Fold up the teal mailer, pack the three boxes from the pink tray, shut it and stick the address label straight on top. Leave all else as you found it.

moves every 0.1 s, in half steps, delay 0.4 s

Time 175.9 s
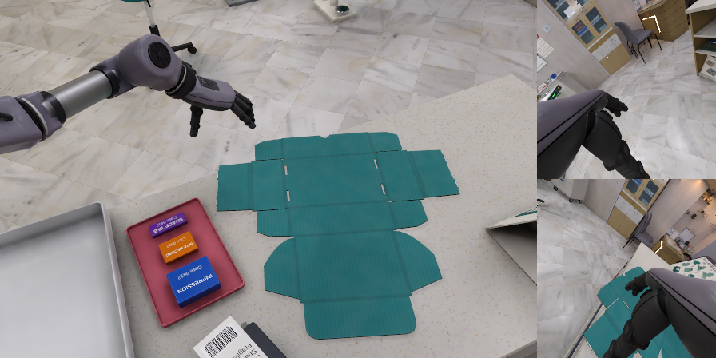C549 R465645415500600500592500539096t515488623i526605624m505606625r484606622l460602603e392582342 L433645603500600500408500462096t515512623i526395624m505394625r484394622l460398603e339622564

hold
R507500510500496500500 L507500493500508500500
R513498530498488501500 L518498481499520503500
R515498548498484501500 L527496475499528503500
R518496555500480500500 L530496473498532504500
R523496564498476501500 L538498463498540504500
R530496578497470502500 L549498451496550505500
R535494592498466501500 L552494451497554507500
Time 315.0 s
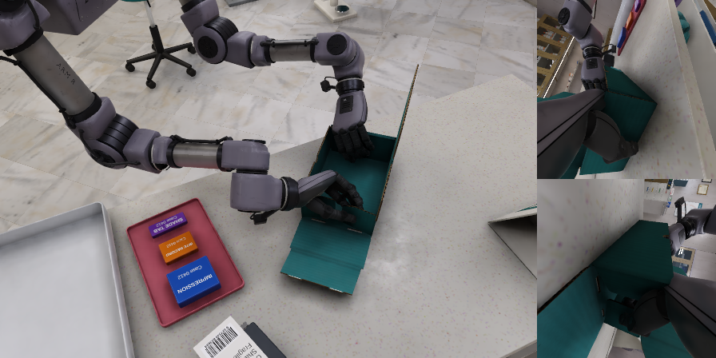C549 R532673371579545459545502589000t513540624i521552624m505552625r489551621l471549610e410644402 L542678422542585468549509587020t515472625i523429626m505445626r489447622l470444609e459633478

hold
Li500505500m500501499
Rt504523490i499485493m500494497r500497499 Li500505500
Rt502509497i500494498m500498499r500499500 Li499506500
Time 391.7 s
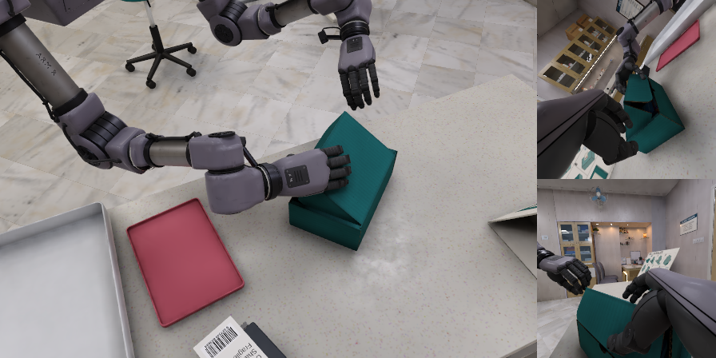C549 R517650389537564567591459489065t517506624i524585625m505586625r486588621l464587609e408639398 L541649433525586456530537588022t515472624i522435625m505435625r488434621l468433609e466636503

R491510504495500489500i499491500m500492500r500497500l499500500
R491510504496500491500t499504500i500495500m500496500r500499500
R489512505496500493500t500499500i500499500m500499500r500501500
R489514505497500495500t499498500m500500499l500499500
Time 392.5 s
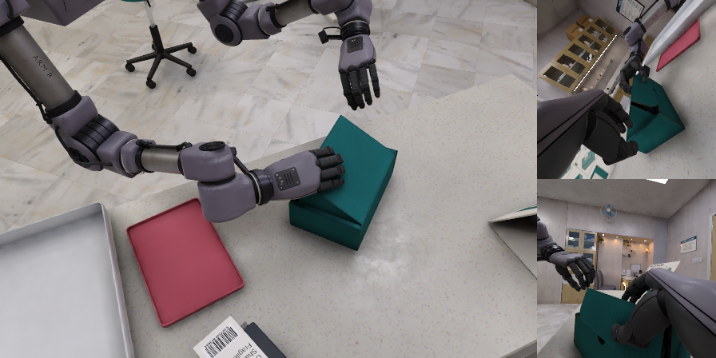C549 R515653389548563561583444493047t519520624i523579626m505584625r486587621l464586610e401642400 L541649433525586456530537588022t515472624i522435625m505435625r488434621l468433609e467636503

R490516507t497506499i500494500m500497500
Rt498505499m500495500
Rr500498501
Ri499492500
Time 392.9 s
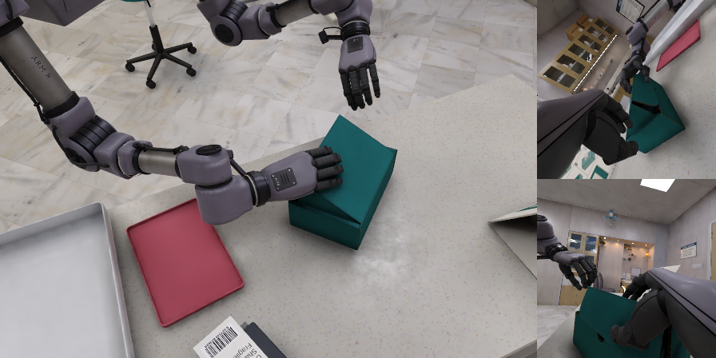C549 R514654390551562560580440494053t518517624i524583625m505588625r485590621l463587609e399643400 L541649433525586455530537588022t515472624i522435625m505435625r488434621l468433609e467636503

R498512504501498509500t499502500i500495500m500497500r500498500
R508506497510496522500t499500500i500499500m500499500r500499500l500499500
R510500493517496532500t500499500i500501500m500501500r500500499l500500501
R502496496518498534500t500499500r500501500l500499501
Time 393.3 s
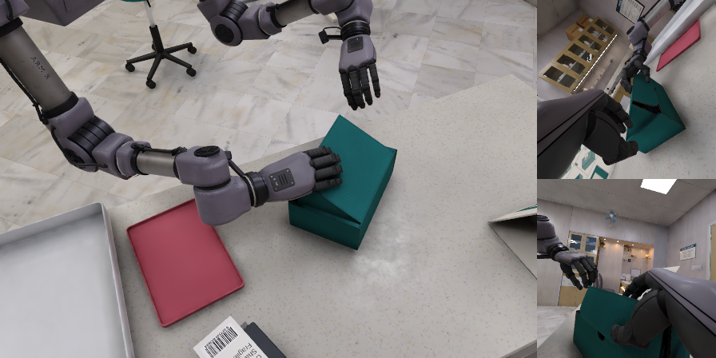C549 R513654390551561560580440494052t518519624i524584625m505589625r485591622l463588609e399643400 L541649433525586456530537588022t515472624i522435625m505435625r488434621l468433609e467636503

R496498501513500527500i500501500r500499500l500499500
R489508505i500501500r500500501l500499500
R484522508500500500500t499500500i500503500m500503500r500503500l500501500
R479536509495500489500t498493500i501506500m500506500r499506500
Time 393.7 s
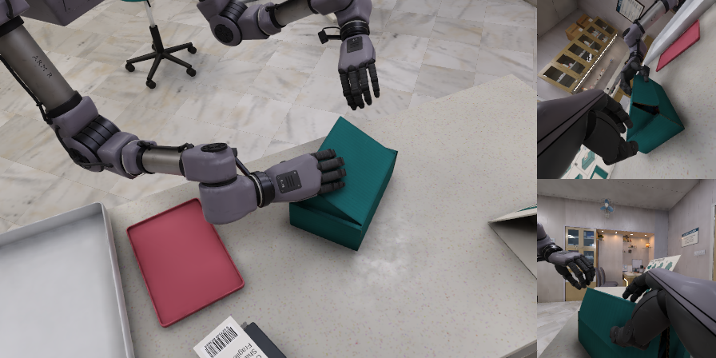C549 R514654389539563567589455490057t519516624i524585625m505589625r485592621l463591608e404641398 L541649433525586456530537588022t515472624i522435625m505435625r488434621l468433609e467636503

R481540508492500484500t497488500i500504500m500504500
R486538507492500484500t496487500i500501500m500501500l500498501
R491534504492500484500t496490499m500499500r500499500l501497501
R493532504492500484500t498498500m500498500r500497500
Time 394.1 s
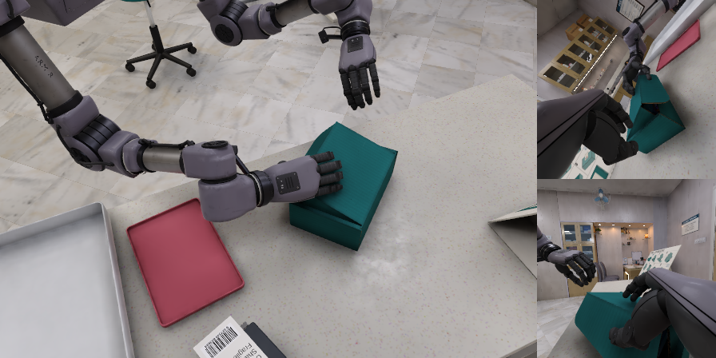C549 R512657390538564567589456491062t519514624i524588625m505592625r485596621l462595607e402642399 L541649433525586456530537588022t515472624i522435625m505435625r488434621l468433609e467636503

R495528503494500487500t500502500m500498500l500499500
R494518502i500499500m500499500r500495500l499503499
Rt500509500i500496500m500498500r500498501l499504498
R498510501r500497501
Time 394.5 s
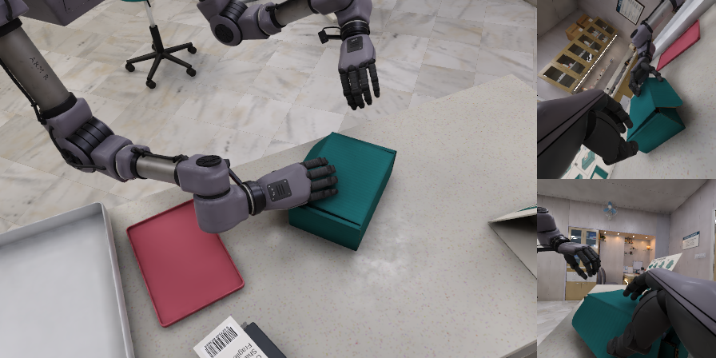C549 R510663391547563562583444495076t515501624i524589625m505593625r485597621l462596606e398643399 L541649433525586456530537588022t515472624i522435625m505435625r488434621l468433609e467636503

Rt499509500m500497500r500497501
R501502502m500497500r500497501
R501486502i500496500r500498501
R494468494503500505500t498507500i500495500m500497500
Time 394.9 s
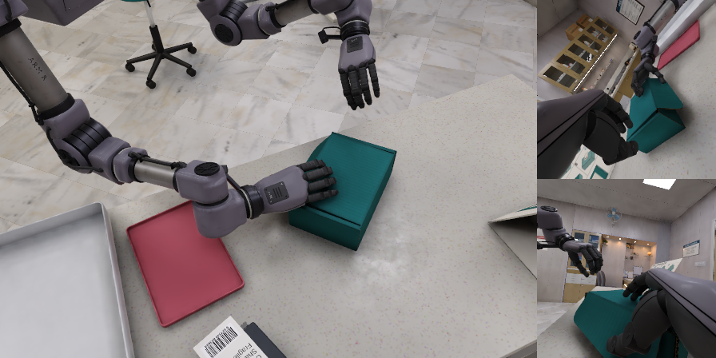C549 R509665391549562561581441496069t517505624i524586625m505591625r484600621l460601603e397643399 L541649433525586456530537588022t515472624i522435625m505435625r488434621l468433609e467636503

R478450478504500509500t499507500i500494500m500497500
R466442463507500514500t499507500i500495500m500496500
R461440456509500518500t500507500i500495500m500495500
R468452466509500513500t500508499i500494500m500495500r500499500
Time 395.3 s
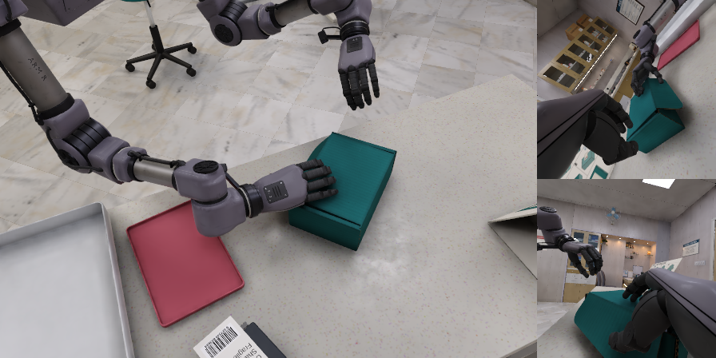C549 R509662391548562562582443495059t516511624i524582625m505588625r485598622l460602603e396643399 L541649433525586456530537588022t515472624i522435625m505435625r488434621l468433609e467636503

R483474482504500507500t500508499i500494500m500494500
R495494496t500509498i499493499m500494499
Rt500508499i500494499m500494499r500499500
Rt500499501i500499500m500497500
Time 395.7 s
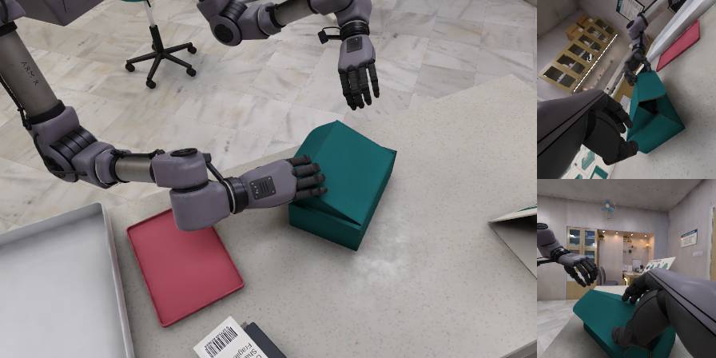C549 R501650383541564565587452492044t516520624i523576625m505583625r485598622l460602603e391643391 L541649433525586455530537588022t515472624i522435625m505435625r488434621l468433609e467636503

Rt500496501m500498500
hold
R500500500
hold
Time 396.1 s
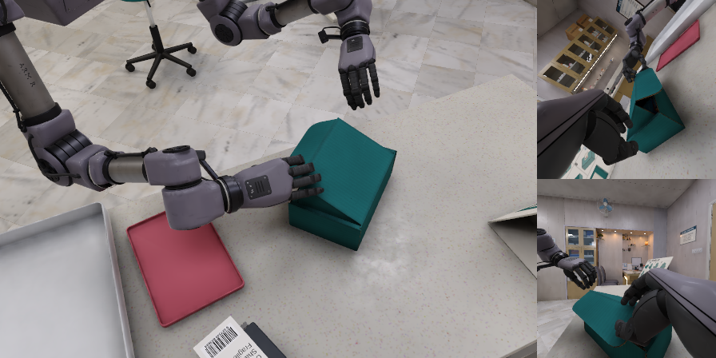C549 R501649382541564565588453492030t516529623i522569624m505579625r485597622l460602603e390643390 L541649433525586456530537588022t515472624i522435625m505435625r488434621l468433609e467636503

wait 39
R521496524506500508500 L502508499501504504500t500501500i500499500m500499500r500499500l500499500
R539494544508498516500t500499500i500501500r500496500l501496502 L503514498502508506500t500505500i500495500m500495500r500496500l499496500
R536492536508498516500t500494500i501506500m500501500r501490500l502488505 L510514501503510508500t500508500i501492500m500492500r499492500l498493500
R519492514507500514500m500499500r502483500l504480505 L509516499501510509500t500510500i501490500m500490500r499490500l498491500
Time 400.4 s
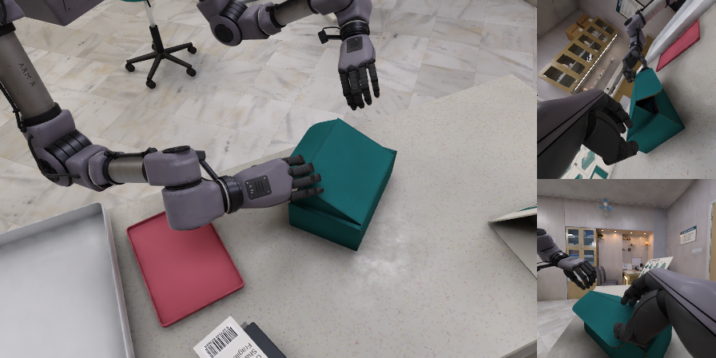C549 R501649382541564565588453492035t516524624i523570625m505578625r485597622l460602603e390642390 L541649433525586456530537588022t515472624i522435625m505435625r488434621l468433609e467636503

R508488497508500516500t499491500i501508500m500502500r501488500 L503518493501508509500t500511500i501490500m500490500r499489500l498491500
R508484494508500516500t499495500i500503500m500501500r501493500l502492501 L501518494501508509500t500511500i501489500m500489500r499490500l498491500
R513478494508500516500t500494500i500505500m500504500r500501500l500500501 L505516497501510509500t500511500i501489500m500489500r499490500l498489500
R516478494508500516500t500497500i500502500m500502500r500501500l500500501 L509516499501510509500t500511500i501489500m500489500r499489500
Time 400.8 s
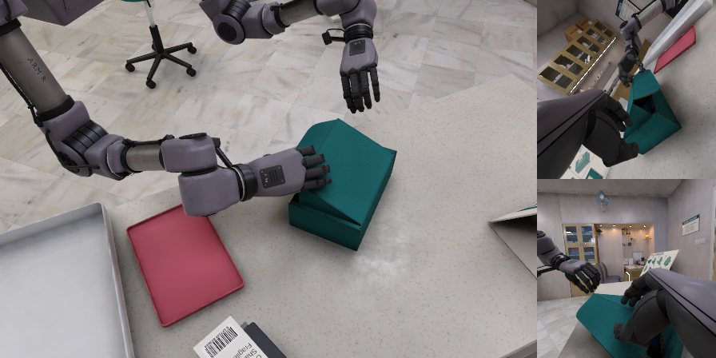C549 R507648389534564569592462490040t516521624i523574625m505578625r485589622l462593607e400642397 L542652433518588456534537587034t515478624i523429625m505428625r487428621l467428609e471633502

R514480496509500518500t500495500i500505500m500505500r500504500l499503500 L506516498501508509500t500511500i501490500m500489500r499489500l499493499
R513482494509500518500t500498500i500501500m500501500r500501500l500500499 L502516496501508509500t500511500i501490500m500489500r499490500l499493498
R513482494508500516500t500496500i500504500m500504500r500504500l499504500 L505518497503508508500t500511500m500489500r499490500l498490496
R516484494508500516500t500493500i501506500m500506500r499507500l499506500 L507516496503510508500t500511499i501490499m500490500r499490500l498491496
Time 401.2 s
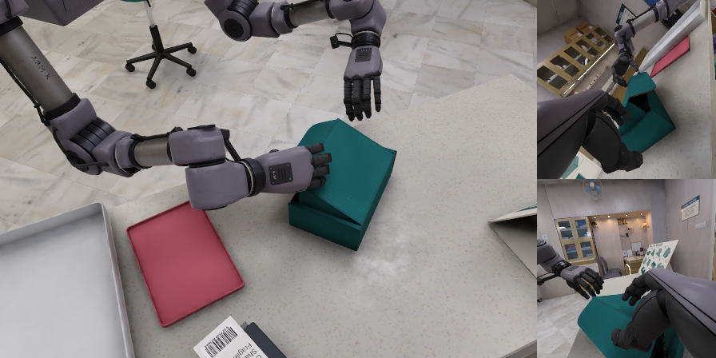C549 R509644388526563573596474488052t515514624i523580625m505580625r486581622l465582610e406640395 L542656432509589455537539584062t515491624i524415625m505414625r486415621l464414609e476630500

R511490495505500511500t500492500i501508500m500508500r499509500l499507499 L505516497501510509500t500508499i501491499m500492500l498492496
R503496498 L505516497501510509500r500495500
L503518498503508508500
L505516497503508508500t500501500r500498500
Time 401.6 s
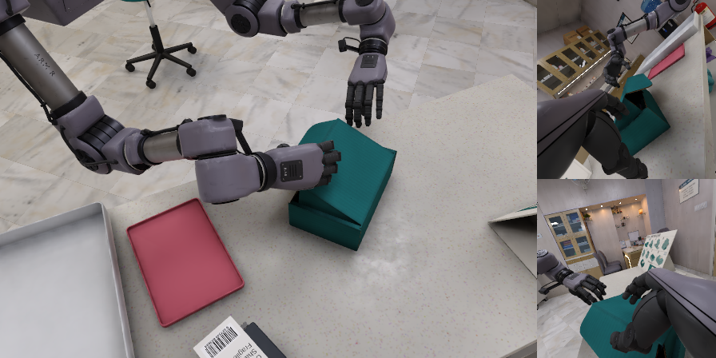C549 R511640387518560578598488486059t515510624i524584625m505584625r486584622l464586610e412636393 L543660432501590456540540582090t515506625i525403626m505400626r485401622l462404606e481626497

L503510498
hold
L498502501500500500500
hold
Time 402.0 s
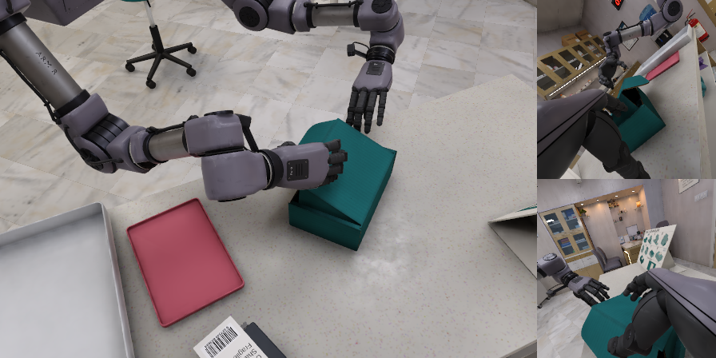C549 R512639387516560578599491486073t515503624i524590625m505591625r485592622l463590609e413636392 L544663431493590457543542580096t515511623i526394624m505394626r484394622l460398603e485621495

hold
hold
hold
R479516504488500479500t500498500i500502500m500502500r500501500l500502499 L496512493
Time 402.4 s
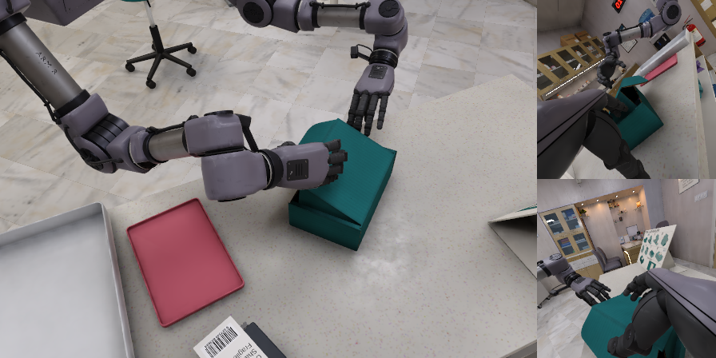C549 R512639387516560578599491486073t515503624i524591625m505591625r485592622l463591609e413636392 L544664431490590457543542579096t515512623i526395624m505394626r484393622l460398603e487618493

R455532508478500457500t500495500i500504500m500504500r500504500l499504499 L494522487
R440542511474500450500 L491526489
R443540512474500450500 L494520494
R458536509473500448500i500501500 L501514497
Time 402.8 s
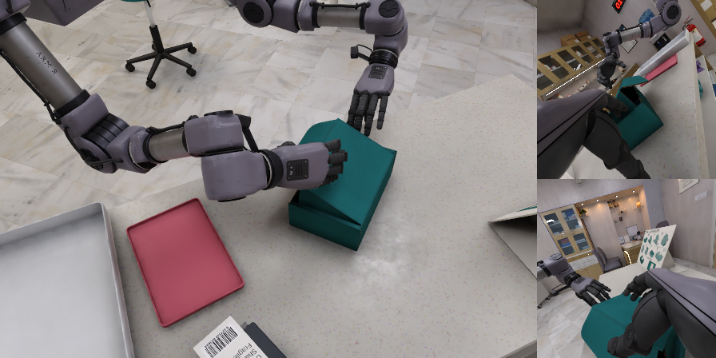C549 R512639387516560578599491486073t515503624i524591625m505591625r485592622l463591609e413636392 L544664431490590457544543579096t515512623i526395624m505394626r484393622l460398603e487618493

R472534504473500448500
R487528502474500450500 Li500505502
R499520498477500455500 L496510498m500503501
R517500489486500471500 Li499506502m500504501
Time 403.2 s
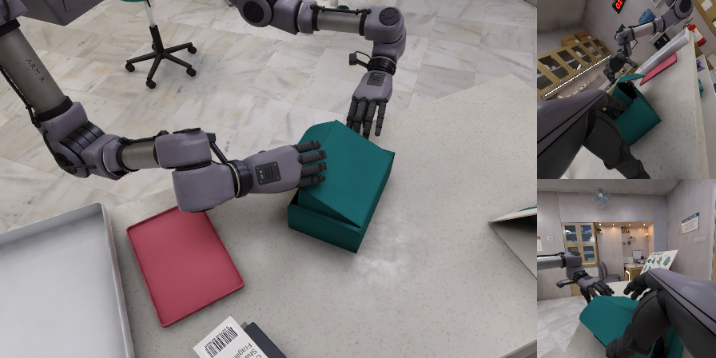C549 R503647388537564567590457491081t515498624i525594625m505595625r485595622l462594607e394643396 L543668429490589456543543579096t515512623i526392623m505392625r484393622l460398603e488617492

R532482479
R533466481503498505500 Li499507503m500504501
R526460485507500514500 Lm500505501
R519456489509500518500t500501501 Li499508503
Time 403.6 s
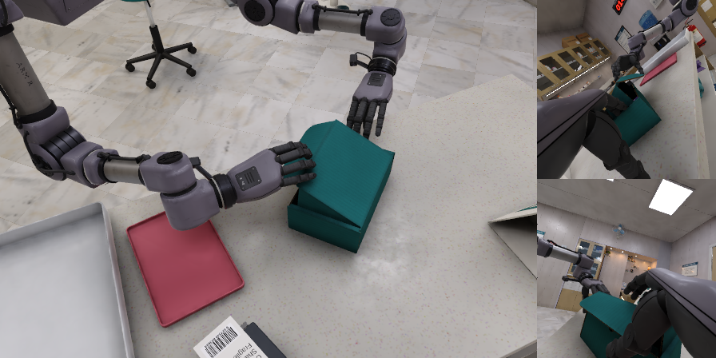C549 R501652389561557555566425503082t515498624i525595625m505595625r485596622l462594607e384644395 L543668429489589456544544578096t515512623i526391623m505391625r484393622l460398603e488617492

R516454492509500518500 Li499508503
R515456490509500518500
R513456491509500518500 Li499508503m500504501
R505462497508500519500
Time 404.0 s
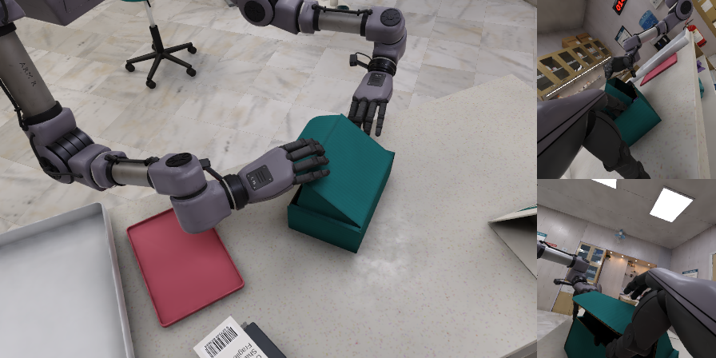C549 R507645385559558556570428502082t515498624i525595625m505595625r485596622l462594607e392643392 L543668429489589456544544578096t515512623i526392624m505393625r484393622l460398603e488617492

R495472503509500521500
R479484512511500519500 Li499508503
R469494516511500519500 Li499509503
R479494509516500531500
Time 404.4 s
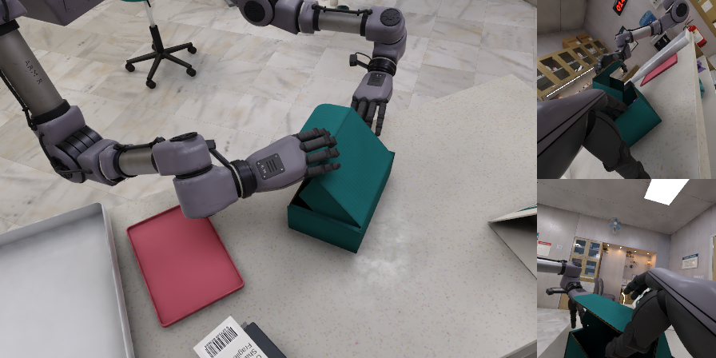C549 R510636383551561561578438497082t515498625i525595625m505595625r485596622l462594607e398641391 L543667429489589455544545578096t515512623i526393624m505394625r484393622l460398603e488617492

R500486500522500541500
R507486496514500529500
R502496499505500511500
R497502499 Lm500503501
